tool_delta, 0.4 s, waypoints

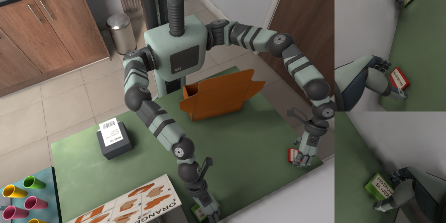R 77 789 78, -1 100 -2, 55 -1 -83, 72, tips 12 -3 104, 18 81 106, 3 81 105, -11 82 102. L 432 789 257, 0 100 -1, 30 1 95, 74, tips 12 4 104, 18 -83 105, 3 -82 105, -11 -82 102. Base. Camera 821, -7 86 51, 100 9 0

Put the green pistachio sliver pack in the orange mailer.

R501500521500500500501t500500500i500500500m500500500r500500500 L500500520500500500500t500500500i500500500m500500500r500500500 B500500500
